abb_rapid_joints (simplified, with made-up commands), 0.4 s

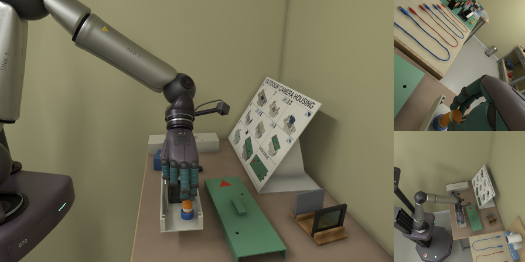R joints -54 25 -27 103 -31 69 115, 459 106 119, -2 -9 -100, 30 -95 8, 15, tips 15 25 124, 24 55 126, 6 55 125, -10 43 56, -22 42 51. Torso joints 647. Base. Camera 577 -389 455, -18 92 -35, 98 19 0
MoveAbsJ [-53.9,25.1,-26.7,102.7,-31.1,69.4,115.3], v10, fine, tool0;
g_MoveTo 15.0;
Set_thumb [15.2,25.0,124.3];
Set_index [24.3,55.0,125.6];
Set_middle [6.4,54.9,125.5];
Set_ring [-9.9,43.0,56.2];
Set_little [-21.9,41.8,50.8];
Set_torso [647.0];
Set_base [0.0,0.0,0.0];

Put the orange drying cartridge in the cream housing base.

MoveAbsJ [-53.9,25.5,-26.6,102.9,-31.0,68.8,115.6], v10, fine, tool0;
g_MoveTo 0.3;
Set_thumb [16.2,36.1,122.2];
Set_index [22.3,48.0,123.6];
Set_middle [5.7,50.6,123.3];
Set_ring [-10.1,42.5,55.8];
Set_little [-21.3,41.4,51.1];
